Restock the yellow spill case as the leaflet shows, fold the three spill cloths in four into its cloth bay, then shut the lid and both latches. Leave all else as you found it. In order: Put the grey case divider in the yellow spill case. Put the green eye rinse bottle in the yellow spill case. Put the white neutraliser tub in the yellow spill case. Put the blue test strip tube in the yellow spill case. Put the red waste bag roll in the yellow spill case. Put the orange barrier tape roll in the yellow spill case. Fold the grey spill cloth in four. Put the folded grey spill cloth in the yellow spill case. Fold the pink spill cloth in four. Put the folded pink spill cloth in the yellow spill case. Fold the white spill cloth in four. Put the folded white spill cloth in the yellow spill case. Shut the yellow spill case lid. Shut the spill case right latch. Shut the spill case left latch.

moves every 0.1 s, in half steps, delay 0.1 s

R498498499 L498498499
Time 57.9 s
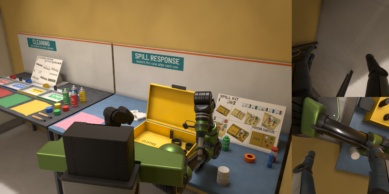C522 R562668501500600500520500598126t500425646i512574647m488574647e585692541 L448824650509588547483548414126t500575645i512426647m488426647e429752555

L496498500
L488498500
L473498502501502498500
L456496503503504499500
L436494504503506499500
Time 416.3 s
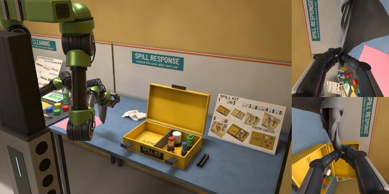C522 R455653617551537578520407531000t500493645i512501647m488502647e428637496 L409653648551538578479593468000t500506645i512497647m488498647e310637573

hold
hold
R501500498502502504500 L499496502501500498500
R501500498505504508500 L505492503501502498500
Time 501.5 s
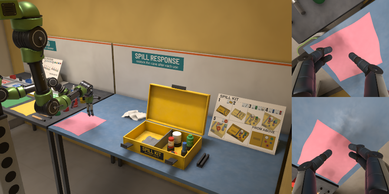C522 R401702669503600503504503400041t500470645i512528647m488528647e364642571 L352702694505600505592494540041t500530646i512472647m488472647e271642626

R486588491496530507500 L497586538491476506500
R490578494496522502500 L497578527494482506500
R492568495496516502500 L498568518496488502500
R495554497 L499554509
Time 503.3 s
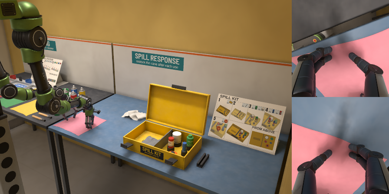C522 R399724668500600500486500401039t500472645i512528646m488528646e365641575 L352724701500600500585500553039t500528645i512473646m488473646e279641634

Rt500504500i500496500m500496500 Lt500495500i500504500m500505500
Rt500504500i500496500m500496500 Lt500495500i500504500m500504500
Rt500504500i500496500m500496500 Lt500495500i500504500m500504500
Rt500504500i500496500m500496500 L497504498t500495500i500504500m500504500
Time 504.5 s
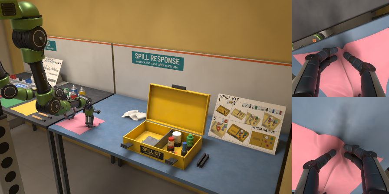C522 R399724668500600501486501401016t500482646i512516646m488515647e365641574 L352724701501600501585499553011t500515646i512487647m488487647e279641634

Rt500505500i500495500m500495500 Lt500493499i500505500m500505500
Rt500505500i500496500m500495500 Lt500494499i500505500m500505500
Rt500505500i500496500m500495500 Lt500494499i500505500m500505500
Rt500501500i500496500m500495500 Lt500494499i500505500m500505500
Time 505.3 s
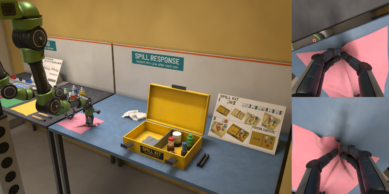C522 R399724668500600501486501401002t500486646i512507647m488504647e365641574 L352723701501600500585499553000t500510647i512496647m488496647e279641634

Ri500495500 Lt500480490i500512493m500512493
Ri500495500 Lt500475486i500516491m500516490
Rt500510496i500495497m500493496 Lt500476487i500514492
Rt500518492i500489494m500487493
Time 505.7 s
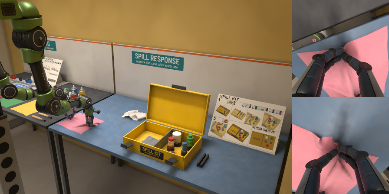C522 R399723668500600501486501401000t500485646i512503647m488502647e365641574 L352724701501600500585499553000t500508645i512499645m488496646e279641634

Rt500524488i500485491m500483490 Lm500517492
Li500513493
hold
hold
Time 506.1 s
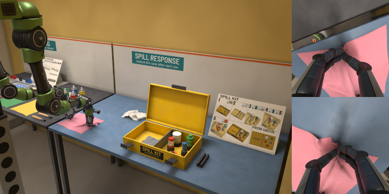C522 R399724668500600500486500401000t500486645i512502646m488502646e365641574 L352724701501600501585499553000t500507645i512499645m488495647e279641634

R499502497 L497502498
R499500497 L498500496499500502500
R497496498 L499498497
R496492500 L500494496
R496488502 L502488497
R498482503 L502484497
R498478503500498500500m500482491 L501478498t500480489
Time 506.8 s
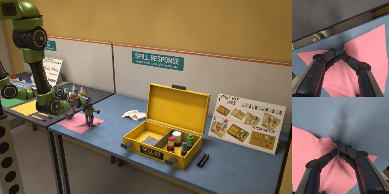C522 R398723669500600500486500401000t500486645i512501646m488502647e365642574 L353723701500600500585500553000t500505645i512500645m488494647e279641634

R499474502 L501476498500502500500
R499472502 L503472499
R501472503500498500500 L502472501
R501476503 L502476501500502500500
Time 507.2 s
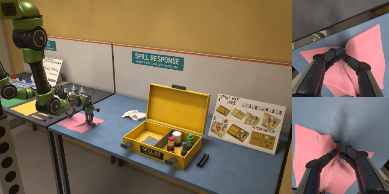C522 R398719669500600500487500401000t500486645i512501645m488502647e365642574 L353719701500600500585500552000t500505645i512500645m488494647e278641633

R501480503500498500500 L502480501
hold
hold
hold
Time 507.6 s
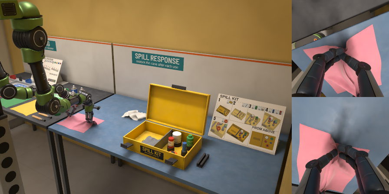C522 R398716670500600500488500401000t500486645i512501645m488502647e365642574 L353716701500600500586500552000t500505645i512500645m488494647e278641633

hold
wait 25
R500494500 L498494499
R501486503 L500486500
R506474506500498500500 L502476504500502500500
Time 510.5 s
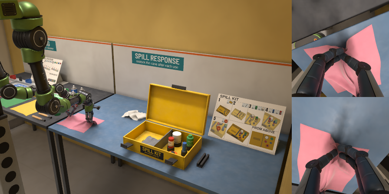C522 R398716670500600500488500401000t500486645i512501645m488502647e365642574 L353716701500600500586500552000t500505645i512500645m488494647e278641633

R508464510 L505464508
R510454514500496500500 L507452511500504500500
R511446516 L509444515500504500500
R513440517500496500500 L511440516500504500500
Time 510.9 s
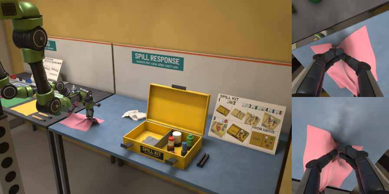C522 R400710672500600500489500401000t500486645i512501645m488502647e365641575 L355709703500600500587500550000t500505645i512500645m488494647e279641634

R514438519 L512440519
R515440521501496498500 L513440520501502498500
R517440525 L514440523503502499500
R518442528504498498500 L516442524
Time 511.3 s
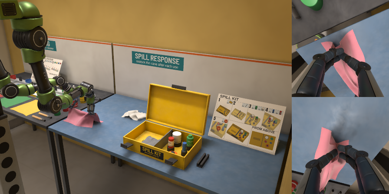C522 R402700675500600500491500400000t500486645i512501645m488502647e367641578 L357700707501600501587499549000t500505645i512500645m488494647e280640636

R520444529 L517444525503502499500
R522448533504500498500 L520446529504500498500
R523452535 L520450532
R523460535 L522460533
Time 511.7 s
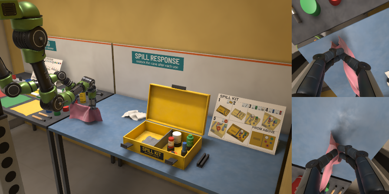C522 R406692680501600502491502400000t500486645i512501645m488502647e369640582 L360692711501600502587498549000t500505645i512500645m488494647e283639639

R521468534 L520468532
R518478528 L516478527
R513486520 L512486519
R507492511 L507492511
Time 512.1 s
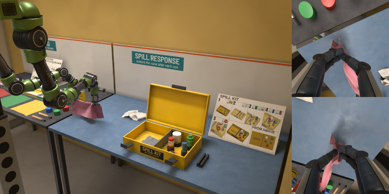C522 R409688685502600502491502400000t500486645i512501645m488502647e371639587 L363688716501600502587498549000t500505645i512500645m488494647e287638643

R504494505 L502496504501500498500
hold
hold
hold
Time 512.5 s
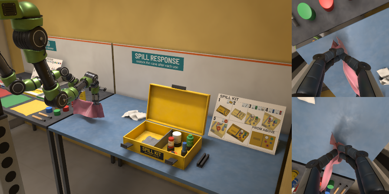C522 R410688686502600502491503400000t500486645i512501645m488502647e372638588 L363688716502600503587497549000t500505645i512500645m488494647e287638643

hold
hold
hold
hold
